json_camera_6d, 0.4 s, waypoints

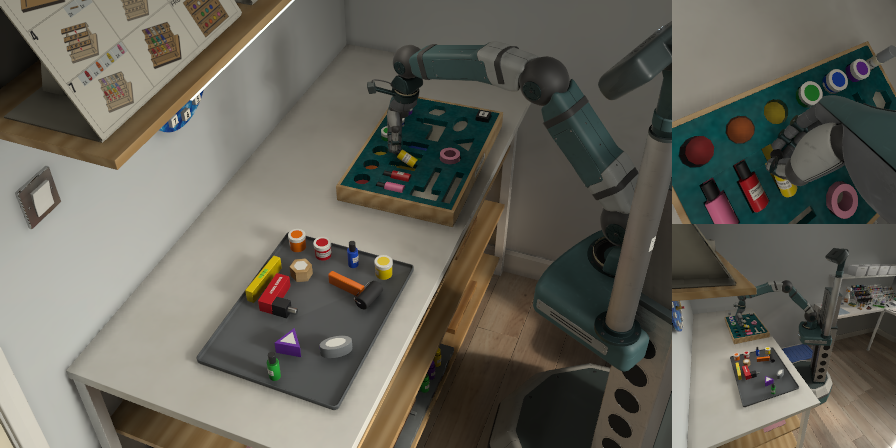R 145 -190 2092, -4 99 16, -1 -16 99, 10, tips 15 34 124, 21 60 125, 4 58 125. Base. Camera 1338, -6 -75 -66
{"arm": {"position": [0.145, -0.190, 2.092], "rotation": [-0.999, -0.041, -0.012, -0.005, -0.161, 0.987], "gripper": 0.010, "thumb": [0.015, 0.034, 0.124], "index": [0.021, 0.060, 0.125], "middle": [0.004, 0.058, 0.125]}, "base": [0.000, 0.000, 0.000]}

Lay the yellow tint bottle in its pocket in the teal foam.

{"arm": {"position": [0.147, -0.181, 2.097], "rotation": [-1.000, -0.004, -0.025, -0.025, -0.148, 0.989], "gripper": 0.000, "thumb": [0.017, 0.044, 0.121], "index": [0.021, 0.053, 0.123], "middle": [0.004, 0.056, 0.124]}, "base": [0.000, 0.000, 0.000]}
